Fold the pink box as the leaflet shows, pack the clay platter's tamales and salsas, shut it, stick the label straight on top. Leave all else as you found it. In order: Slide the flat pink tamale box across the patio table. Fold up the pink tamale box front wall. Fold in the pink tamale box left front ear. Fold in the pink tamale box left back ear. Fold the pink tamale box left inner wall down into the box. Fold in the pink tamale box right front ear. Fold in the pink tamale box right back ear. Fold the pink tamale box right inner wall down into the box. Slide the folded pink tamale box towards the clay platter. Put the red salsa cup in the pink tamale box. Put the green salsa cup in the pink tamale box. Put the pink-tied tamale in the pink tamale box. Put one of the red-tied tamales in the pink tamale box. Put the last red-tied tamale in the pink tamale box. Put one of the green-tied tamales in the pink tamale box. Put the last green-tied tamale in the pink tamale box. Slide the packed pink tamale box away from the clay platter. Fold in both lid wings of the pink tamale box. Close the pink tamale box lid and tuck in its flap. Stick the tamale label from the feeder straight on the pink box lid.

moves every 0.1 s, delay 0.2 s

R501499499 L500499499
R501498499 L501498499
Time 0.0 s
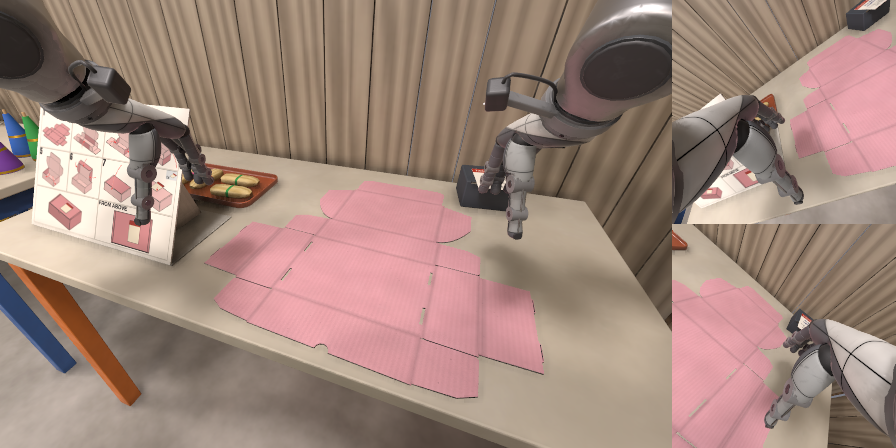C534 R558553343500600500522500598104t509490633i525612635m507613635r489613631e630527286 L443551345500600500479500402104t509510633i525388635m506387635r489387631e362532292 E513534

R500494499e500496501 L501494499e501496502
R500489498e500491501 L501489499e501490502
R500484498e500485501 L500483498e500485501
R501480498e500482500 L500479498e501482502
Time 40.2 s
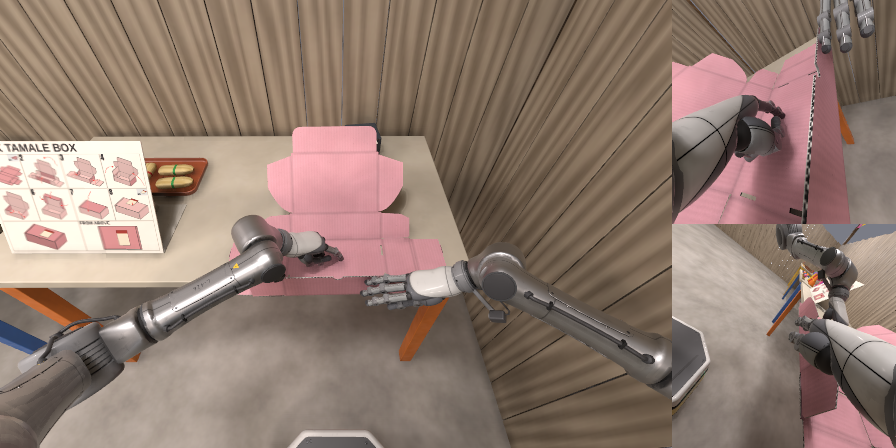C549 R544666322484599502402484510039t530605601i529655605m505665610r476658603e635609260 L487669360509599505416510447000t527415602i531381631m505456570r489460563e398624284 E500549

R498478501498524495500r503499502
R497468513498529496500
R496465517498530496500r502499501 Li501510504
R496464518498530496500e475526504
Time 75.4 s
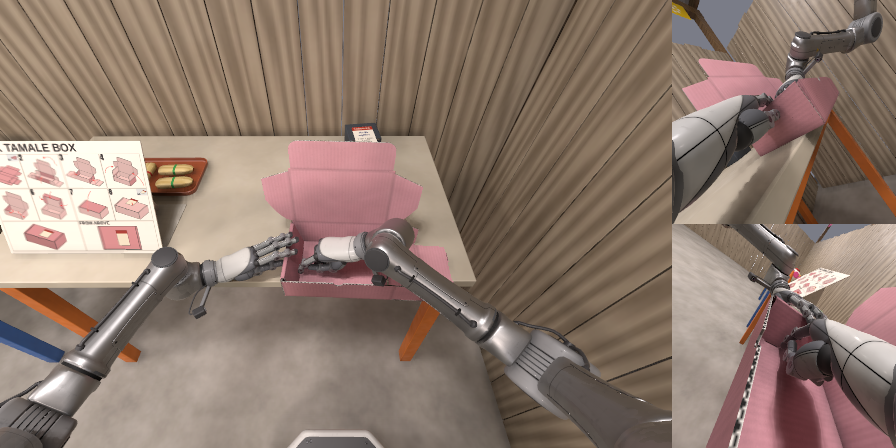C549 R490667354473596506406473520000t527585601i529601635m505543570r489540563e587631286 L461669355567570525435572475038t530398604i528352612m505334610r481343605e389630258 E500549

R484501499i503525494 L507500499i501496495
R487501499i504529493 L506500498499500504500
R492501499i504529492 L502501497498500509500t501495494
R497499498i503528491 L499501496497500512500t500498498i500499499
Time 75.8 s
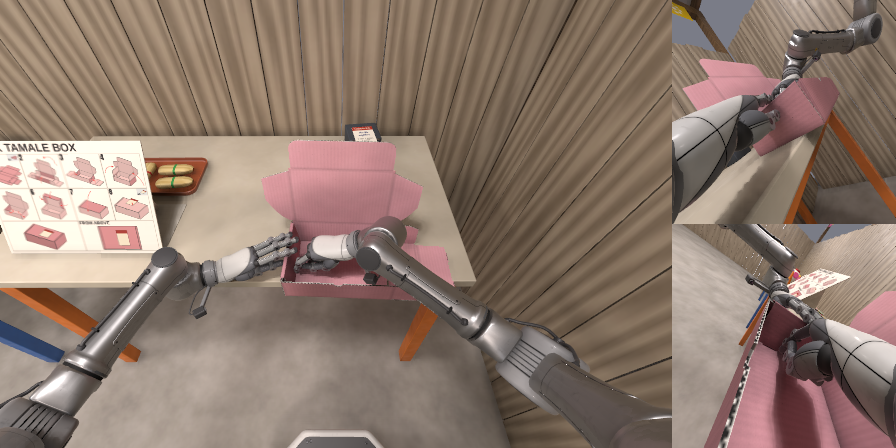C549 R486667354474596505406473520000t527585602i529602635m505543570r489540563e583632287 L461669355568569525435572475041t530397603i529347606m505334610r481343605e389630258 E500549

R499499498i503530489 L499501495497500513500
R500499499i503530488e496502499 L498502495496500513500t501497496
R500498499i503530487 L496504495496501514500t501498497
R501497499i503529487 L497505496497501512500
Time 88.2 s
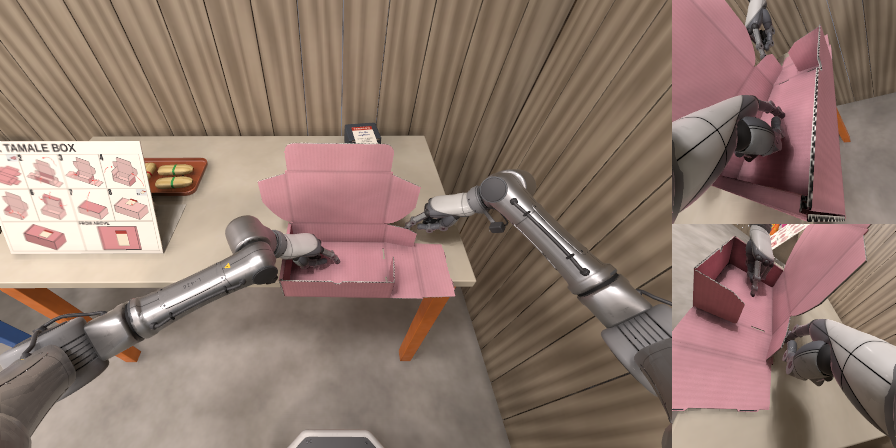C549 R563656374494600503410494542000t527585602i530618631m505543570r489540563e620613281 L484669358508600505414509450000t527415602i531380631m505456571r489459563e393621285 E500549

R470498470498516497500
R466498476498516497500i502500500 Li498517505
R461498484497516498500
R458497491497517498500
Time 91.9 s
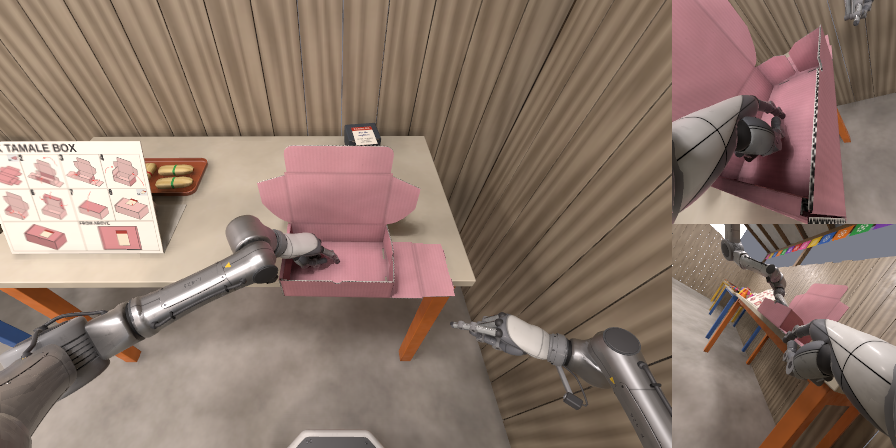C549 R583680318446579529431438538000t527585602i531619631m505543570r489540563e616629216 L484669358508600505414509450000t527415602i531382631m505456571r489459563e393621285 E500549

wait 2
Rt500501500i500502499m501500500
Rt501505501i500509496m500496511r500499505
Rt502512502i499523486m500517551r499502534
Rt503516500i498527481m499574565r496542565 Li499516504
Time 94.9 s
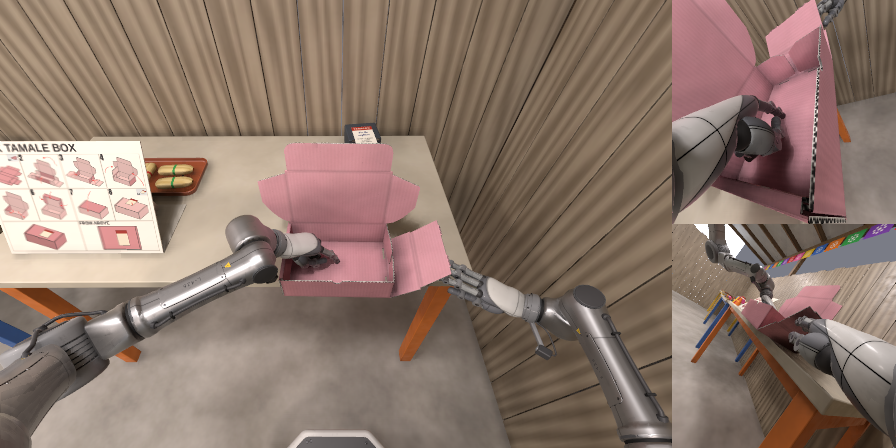C549 R573671342438573528434432530039t530605601i529655605m505665611r481657606e614632238 L484669358508600505414509450000t527415602i531381631m505456571r489459563e393621285 E500549

R476483518501496502500
R474485517501496502500 Li498516504
R473488516501496502500m500502498
R471491515501497502500m500500499
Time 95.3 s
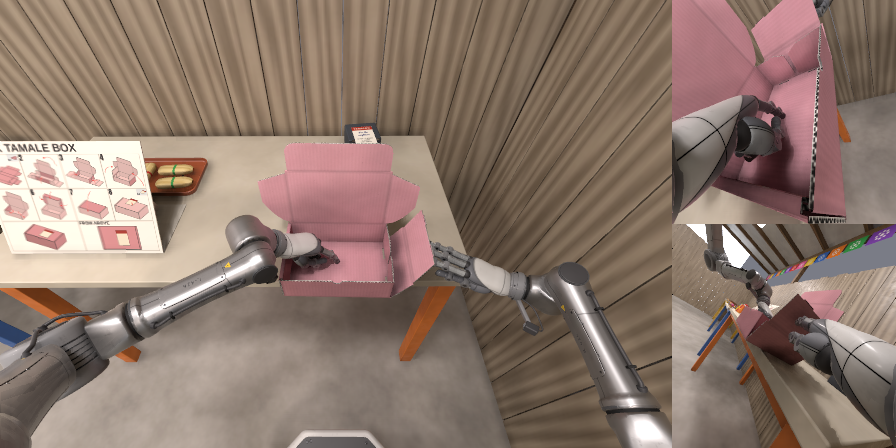C549 R565666348435571525433430526040t530605601i529655605m504668608r481657606e612633247 L484669358508600505414509450000t527415602i531381631m505456571r489459563e393621285 E500549

R469492515501497501500
R469495512501497500500m501502497
R473498507
R479502502m501503495 Li503510502
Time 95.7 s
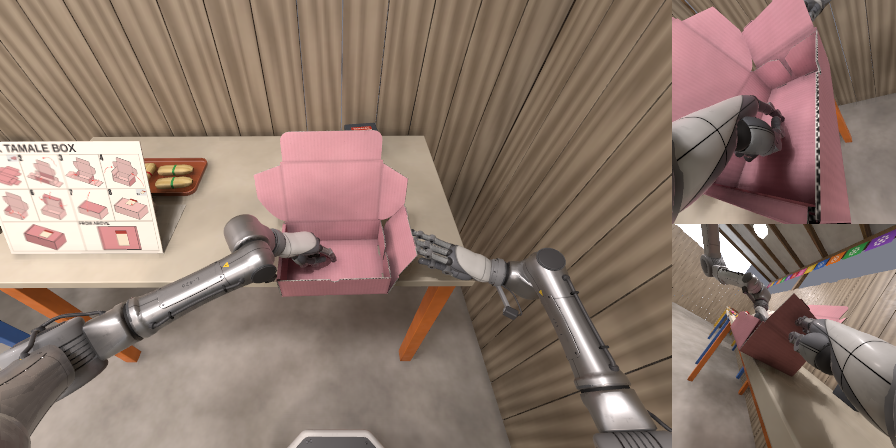C549 R553663354431568524435427522039t530605601i529655605m504664612r481657606e607634254 L483668359509599505414510450000t527415602i527387633m505456571r489459563e393621285 E500549

R482503500499500498500m501503495 Li504509502
R483505500m501503495 Li504509502
R485508500m500502495 Li505507502
R486510500i500500499
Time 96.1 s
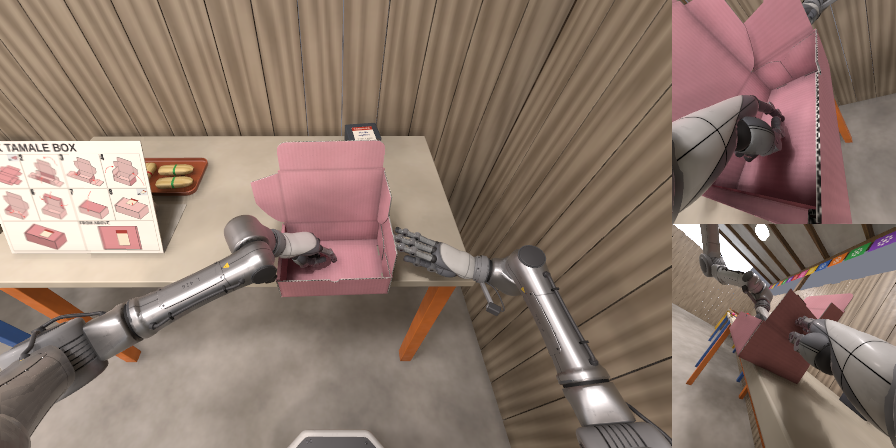C549 R546664355431568523436427522041t530605601i529656604m505667608r481657606e604636255 L483669359509599505414510449000t527415602i527386632m505456571r489459563e393621285 E500549

R484512500m501501497 Li506505502
R485514500i501497504m501496503 Li506504502
R487516500i501494507m501495506 Li506503501
R492517500i502492511m502491511 Li505503501
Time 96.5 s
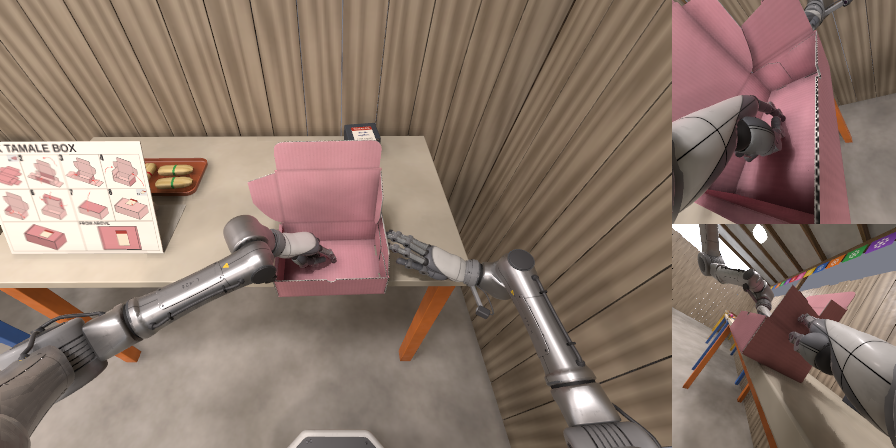C549 R542667355428566524438425522047t530605601i528662595m503673598r481657606e600638256 L483669359509599505414510450000t527415602i531385633m505456571r489459563e393621285 E500549

R498516500
R501512499i503490513m503488515 Li503503501
R499508499i503490512m503491512 Li503502501
Ri503490510m504492510
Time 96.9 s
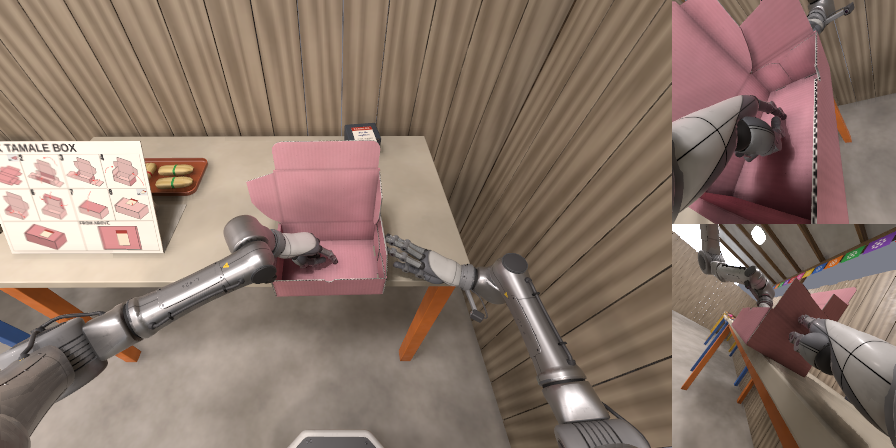C549 R543671355428565524439424522043t530605601i528659600m503670602r481657606e599638257 L483669358509600505414510450000t527415602i533384632m505456571r489459563e393621285 E500549

Ri503491509m504492510 Li502502500
Ri504492509m504492510 Li502502500
R498503499i504492509m504492510 Li501501500
R504498500i504492509 L500509497
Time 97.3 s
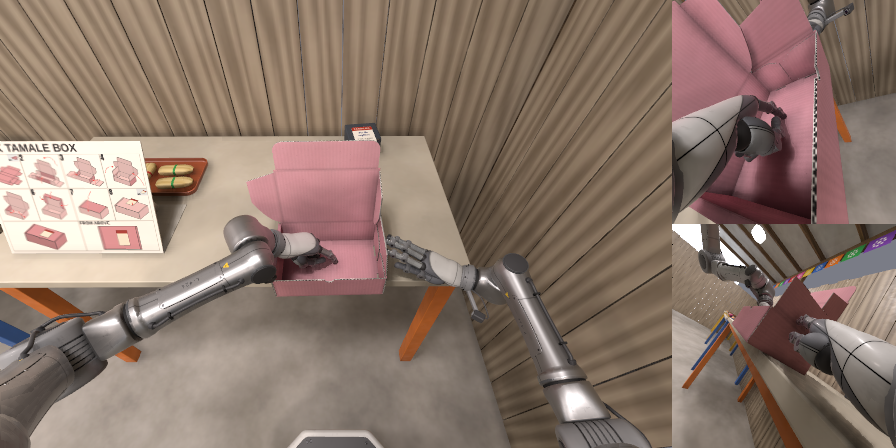C549 R543671355428566524439424523041t530605601i528656603m504668606r481657606e599638257 L483669358508600505414510450000t527415602i533384631m505456571r489459563e393621285 E500549

R509494500m504491510
R512491501i502495505e515492502 L501509497i501501501
R513489501i499502497e515492501 L501509498i500502501
R512485501i498506494m501499502e513493501 L501510498i500502501
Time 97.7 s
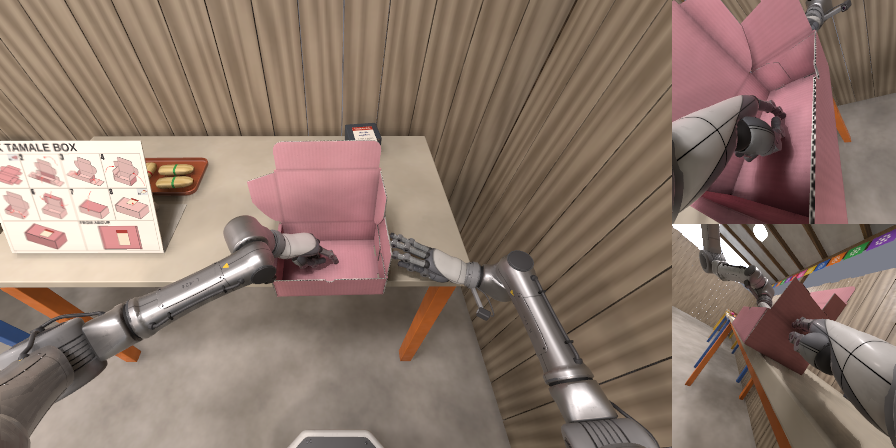C549 R547669355430568523436427523034t530605601i532648612m506661614r481657606e603637257 L483669358509600505414510450000t527415602i533382631m505456571r489459563e393621285 E500549

R509482501i498506493e510494500 L501510498
R507480501i498504496m500502499e509494500 Li499502501
R502483501m499501499e506496501 L501510498
R494489501m499501498e501500501
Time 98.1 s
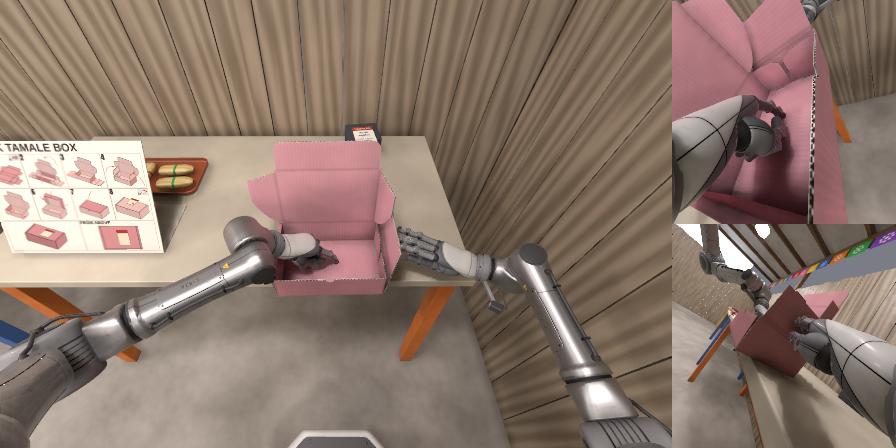C549 R551661356432570523434428523036t530605601i529655605m507660617r481657606e607634257 L483670358509599505414511450000t527415602i532381631m505456571r489459563e393621285 E500549

R486495501m499503497e497502502
R483497501m499504496
R484499501m499504495
R486501501m500503496 Li499502501
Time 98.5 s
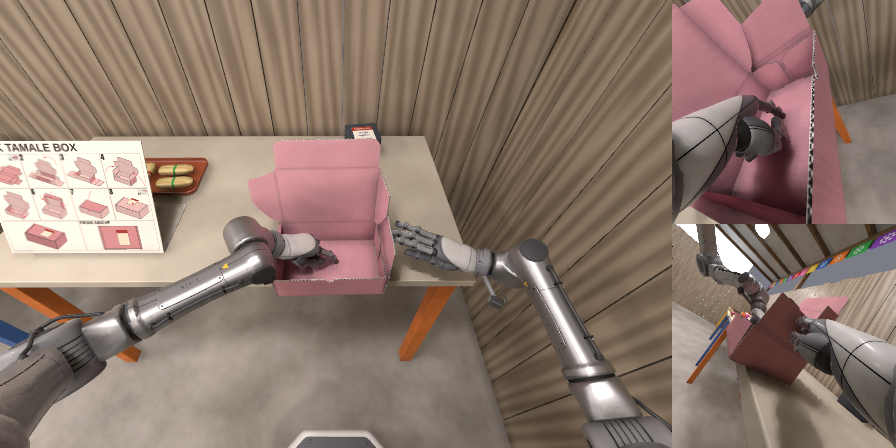C549 R546659356432570523434428523037t530605601i529655605m505661616r481657606e607634257 L483669358510599505414511450000t527415602i532381631m505456571r489459563e393621285 E500549

R487503501m500505494
R485505501m502505494 L502510498
R483506500m504505494 Li501503502
R483508500m505504496
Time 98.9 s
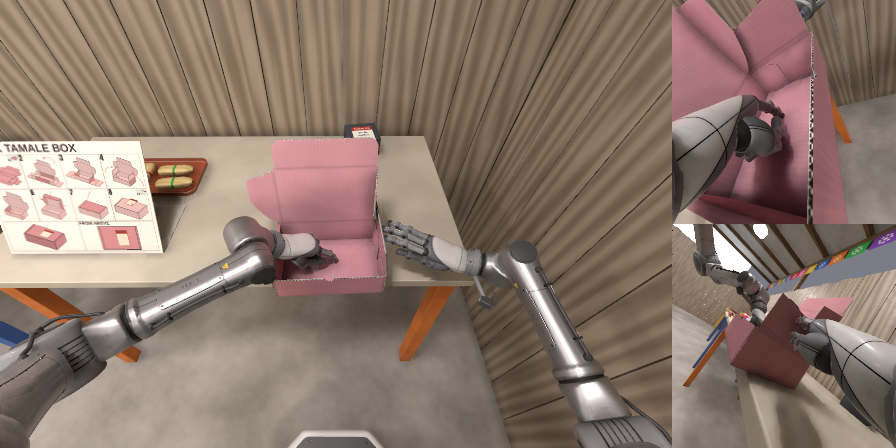C549 R541660357431568523436427523039t530605601i529655604m501664611r481657606e603636257 L483670358509599505414511450000t527415602i529380630m505456571r489459563e393621284 E500549

R486508500i501499501m504503497 Li502504502
Rm504502497 Li503504502
Ri502497503m503500500
Ri502496504m502500500
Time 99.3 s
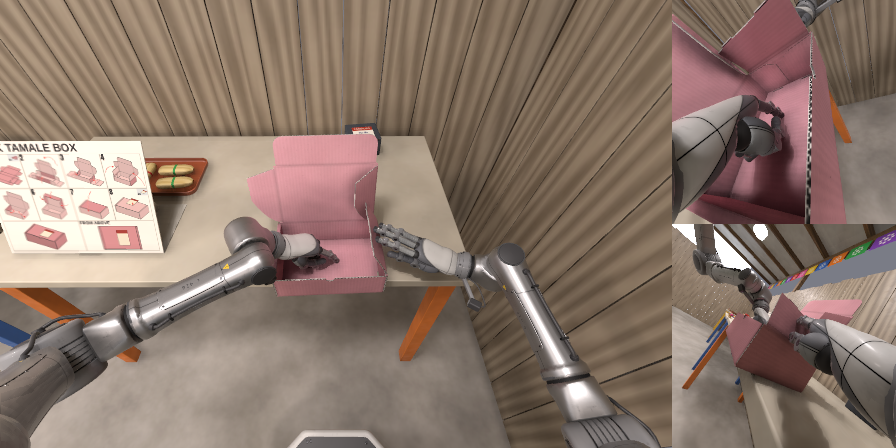C549 R538662357430568523436427523042t530605601i528658601m505669605r481657606e601637257 L483670358509599505414511450000t527415602i530379631m505456571r489459563e393621284 E500549

Ri502496505m501501499 Li503504501
R497504501i502497504m501500501
R494508502i503497504m501499502
R491511503i502495506m500497504 Li503507502
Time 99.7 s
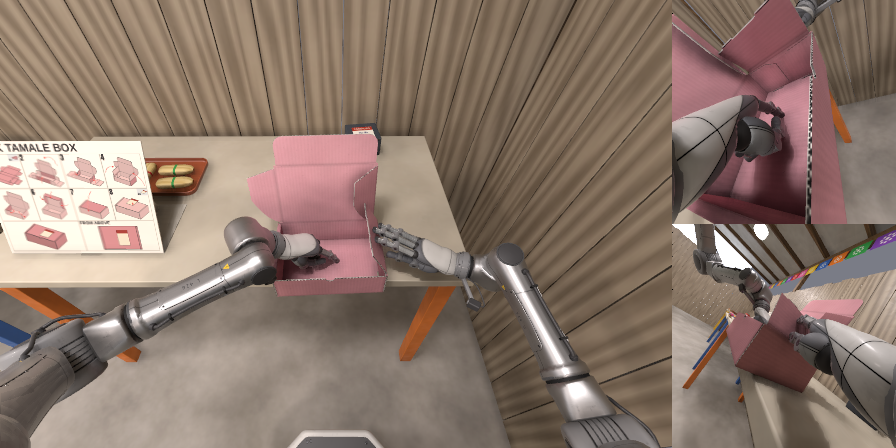C549 R537662357430568523436427522043t530605601i528658601m506670604r481657606e601637258 L483670358509599505414510450000t527415602i531378630m505456571r489459563e393621284 E500549

R491513503i502494507m499495506 Li503508503
R490516503i501493508m499495506 Li503509503
R489518502t499496505i500492509m499495506
R490519501t498495507m499496505
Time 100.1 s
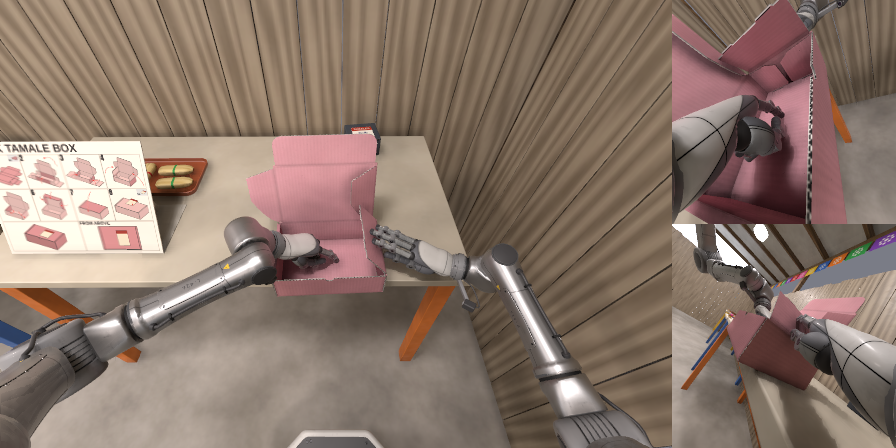C549 R535665358429566524437425522037t532610594i530658601m506668607r481657606e598638260 L483670359509599505414510450000t527415602i530380630m505456571r489459563e393621285 E500549

R493520500t498494509i499492509m499496505 Li503508503
R497519500t497490514i499493508
R504515499t496487519i498493508m499498502 Li503509503
R507513499t495485522
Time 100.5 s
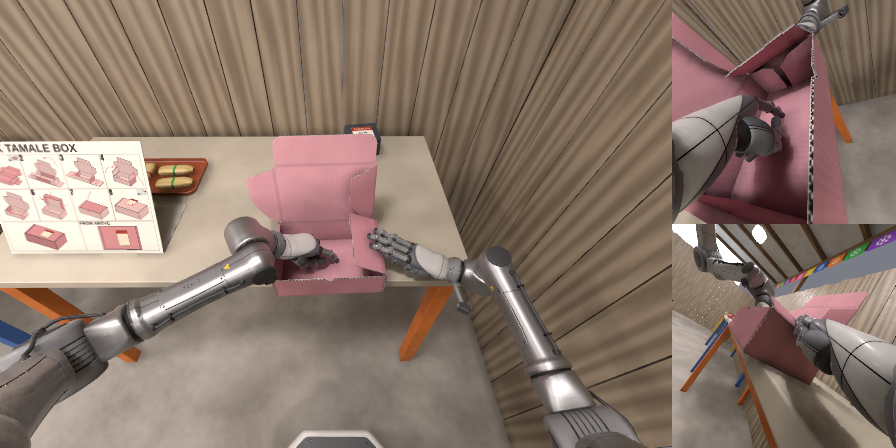C549 R535669359428566523438425522028t534617582i531656603m505665611r481657606e596638261 L483670359509599505414511450000t527415602i531379630m505456571r489459563e393621285 E500549

Rt496485520i499492509m499499501
Rt496487515m499499501r500501498 Li503511504
Rt497487513i498492509
Rt498491509r500499500 Li502512504
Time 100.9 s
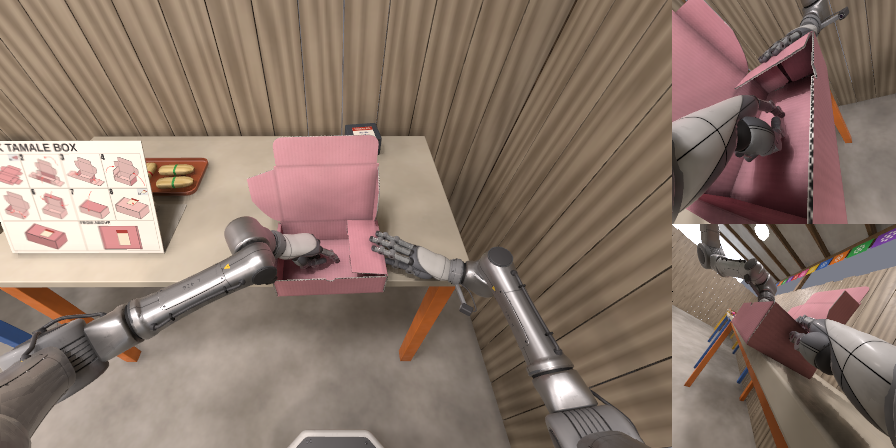C549 R537671358430568523436426522044t529600606i530656603m504665611r481657604e597638261 L483670359509599505414511450000t527415602i531379630m505456571r489459563e394621285 E500549

Rt500501499
Rt502509491m500499501 Li502513504
Rt502509490i499491509r500499502
Rt502507493i499491510m501499500 L500506497
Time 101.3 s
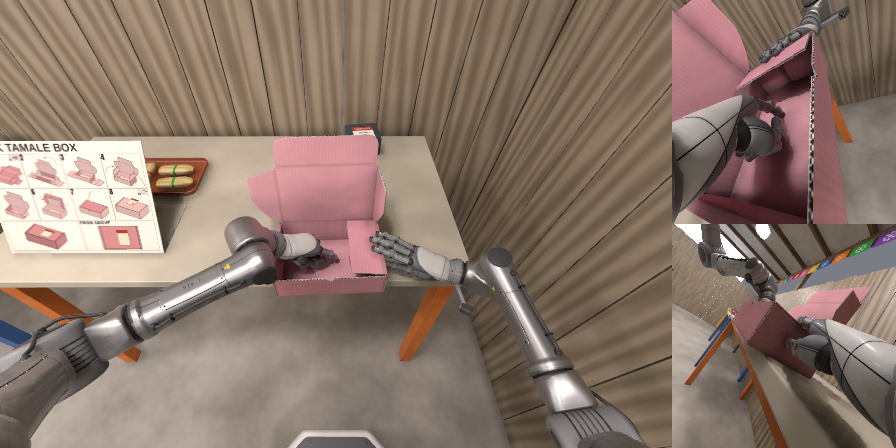C549 R537671358430568523436427522047t529598609i529656603m504665611r481657604e597638261 L484670359509599505414511450000t527415602i531380630m505456571r489459563e394621285 E500549

R498504500i499490510 L499494497i502513504
R497503500i498490510 L499479497498502504500
R497503499t501504495m500498502r500499501 L498464497500505501500
Rm500501500 L497453497501508498500i499496499
